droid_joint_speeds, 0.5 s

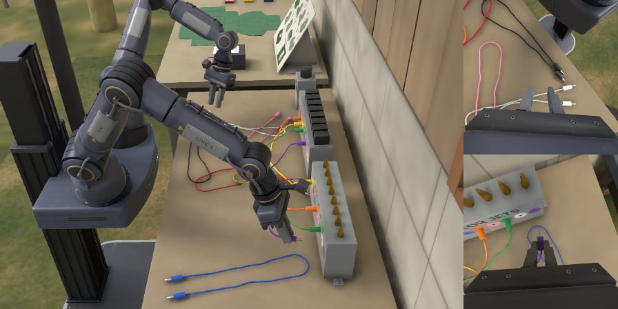R joints 6 32 -15 84 -13 38 1, 578 -391 918, 34 -8 -94, -23 -97 0, 12. L joints 58 32 56 107 -33 72 -119, 363 280 902, -24 -25 -94, -73 68 0, 27. Torso joints 480. Base. Camera 504 -1188 1741, -5 81 -59, 100 3 -4

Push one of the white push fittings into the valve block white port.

[0.26, 0.25, 0.23, -0.27, 0.10, 0.02, -0.51, 1.00, 0.33, 0.02, 0.06, 0.25, -0.35, 0.01, -0.75, 0.55, 0.002, 0.000, 0.000, 0.000]
